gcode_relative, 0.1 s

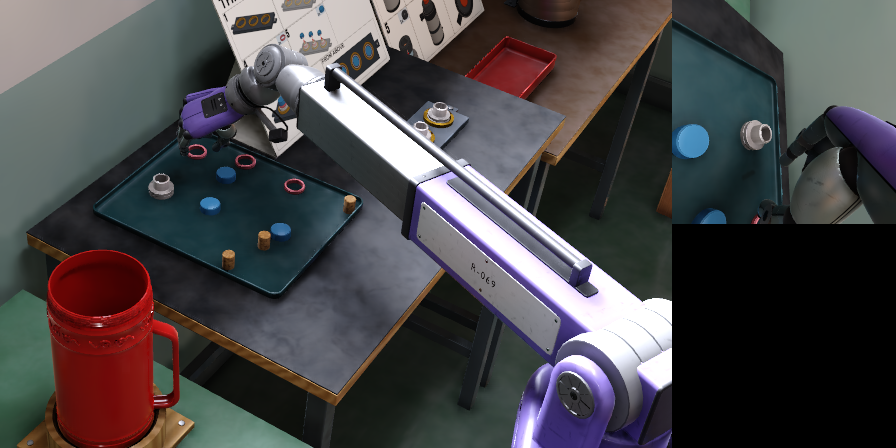R 734 -474 83, 20 -38 -90, 85 52 -3, 19, tips 15 21 122, 15 74 123, 6 36 87, -9 31 79, -18 33 70. Base. Camera 246 951 1200, 13 -76 -64, -96 -25 10

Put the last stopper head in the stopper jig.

G91 G1 X13.4 Y10.1 Z-6.0 A0.0 B-0.3 C0.8 S19.1
